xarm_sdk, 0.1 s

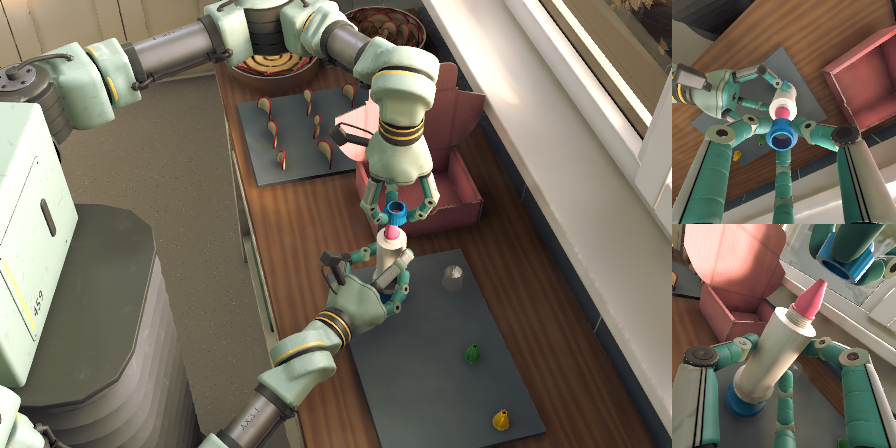R 554 189 862, 57 82 -6, 82 -57 0, 48, tips 0 -39 147, 24 16 145, -23 16 145. L 547 201 973, 1 0 -100, -17 99 0, 29, tips 0 19 146, 20 -13 146, -22 -13 146. Base. Camera 474 -612 1839, -1 67 -74, 100 2 1
right.set_servo_cartesian([553.9, 188.8, 862.1, 178.0, -86.4, 57.2])
right.set_gripper_position(285)
right.move_thumb(0.0, -39.5, 146.8)
right.move_index(23.8, 15.8, 145.0)
right.move_middle(-22.6, 15.6, 144.5)
left.set_servo_cartesian([546.9, 200.7, 972.6, 179.8, 0.4, -170.2])
left.set_gripper_position(176)
left.move_thumb(0.0, 19.2, 145.8)
left.move_index(19.8, -12.6, 145.8)
left.move_middle(-21.6, -13.4, 145.7)
base.move(0.0, 0.0, 0.0)

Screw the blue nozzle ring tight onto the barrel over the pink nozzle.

right.set_servo_cartesian([553.8, 188.8, 861.6, 177.4, -86.5, 57.8])
right.set_gripper_position(199)
right.move_thumb(0.0, -19.0, 141.0)
right.move_index(18.7, 0.9, 141.0)
right.move_middle(-19.6, 1.6, 141.6)
left.set_servo_cartesian([542.4, 199.8, 965.1, 178.6, 2.1, -167.2])
left.set_gripper_position(90)
left.move_thumb(0.0, 13.2, 142.8)
left.move_index(6.8, -7.6, 139.9)
left.move_middle(-7.6, -8.4, 139.7)
base.move(-0.1, 0.0, 0.0)
